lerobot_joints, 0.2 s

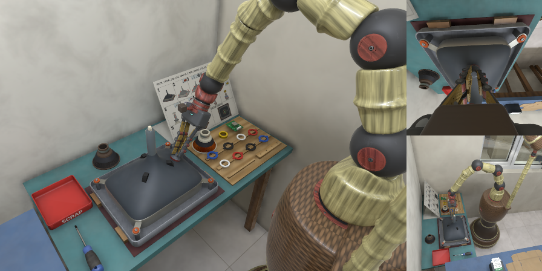R joints 11 23 41 86 51 41 46, 594 38 131, 9 51 -86, -98 18 0, 13. Torso joints 228. Base. Camera 81 609 834, 45 -63 -63, -79 -61 5
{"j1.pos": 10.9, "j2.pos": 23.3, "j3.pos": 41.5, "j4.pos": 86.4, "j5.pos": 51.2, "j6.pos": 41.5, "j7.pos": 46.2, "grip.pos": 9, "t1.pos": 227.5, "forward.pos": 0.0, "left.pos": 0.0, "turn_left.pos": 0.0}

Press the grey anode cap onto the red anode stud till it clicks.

{"j1.pos": 10.5, "j2.pos": 23.9, "j3.pos": 41.8, "j4.pos": 86.1, "j5.pos": 51.8, "j6.pos": 41.0, "j7.pos": 45.8, "grip.pos": 5, "t1.pos": 227.5, "forward.pos": 0.0, "left.pos": 0.0, "turn_left.pos": 0.0}
